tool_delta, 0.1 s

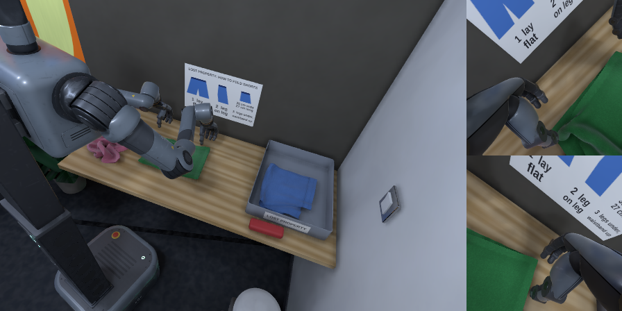R -30 842 985, -7 98 -20, 40 21 89, 57, tips 17 10 124, 27 83 125, 6 84 125, -16 84 121. L -256 836 1078, -9 98 -17, -44 -19 -88, 57, tips 17 -10 123, 27 -83 124, 6 -83 124, -16 -84 121. Base. Camera 954, 9 69 72, 99 -14 0

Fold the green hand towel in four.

R500478505497502511501t500500500i500500500m500500500r500500500 L504496499503497515501t500500500i500500500m500500500r500500500 B500500500
